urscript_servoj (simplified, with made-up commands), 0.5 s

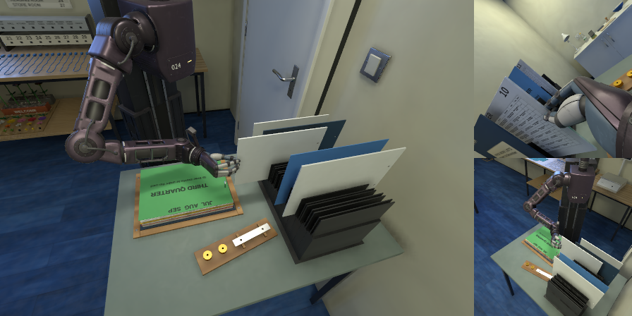R joints 9 48 -62 116 108 55 18, 441 -110 175, 71 71 3, 71 -71 0, 0, tips 13 32 105, 20 43 106, 3 44 104, -11 44 103, -23 41 92. Torso joints 737. Base. Camera 703 -518 660, -39 61 -70, 81 59 6
servoj([0.1505, 0.8345, -1.0748, 2.0186, 1.8889, 0.9558, 0.3222])
rq_move(255)
set_thumb([0.013, 0.032, 0.105])
set_index([0.020, 0.043, 0.106])
set_middle([0.003, 0.044, 0.104])
set_ring([-0.011, 0.044, 0.103])
set_little([-0.023, 0.041, 0.092])
set_torso([0.737])
set_base([0.000, 0.000, 0.0000])

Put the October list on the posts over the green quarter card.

servoj([0.1408, 0.8450, -1.0727, 2.0241, 1.8757, 0.9590, 0.3385])
set_thumb([0.014, 0.049, 0.098])
set_index([0.017, 0.035, 0.102])
set_middle([0.004, 0.041, 0.103])
set_ring([-0.010, 0.039, 0.101])
set_little([-0.024, 0.040, 0.092])
set_base([0.000, 0.000, 0.0006])
